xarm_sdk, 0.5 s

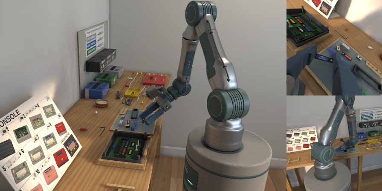R 298 -326 60, 80 8 -59, 16 -98 8, 50. Base. Camera 590 947 660, -21 -91 -35, -98 21 4
arm.set_servo_cartesian([298.4, -325.5, 60.3, 171.9, -53.1, 15.6])
arm.set_gripper_position(471)
base.move(0.0, 0.0, 0.0)

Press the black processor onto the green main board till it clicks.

arm.set_servo_cartesian([315.2, -296.9, 77.4, 171.9, -53.3, 37.0])
arm.set_gripper_position(380)
